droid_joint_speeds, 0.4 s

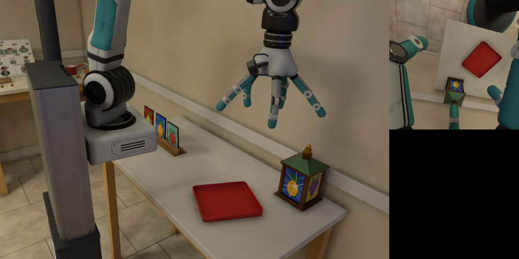R joints 54 4 104 -1 73 -110, 331 -371 1328, -1 0 -100, 55 83 -1, 122, tips 0 -72 147, 113 -37 129, 40 55 147, -40 55 147, -113 -37 129. Torso joints 845. Base. Camera -176 -884 1591, 47 78 -42, 87 -50 4

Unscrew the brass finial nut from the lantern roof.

[-0.41, 0.28, -0.09, 0.02, -0.19, 1.37, 0.42, 0.000, 0.026, 0.000, 0.000, 0.000, 0.000, -0.021, -0.027, 0.000, 0.021, -0.027, 0.000, 0.000, 0.000, 0.000, 0.000, 0.000, 0.000, 0.000]
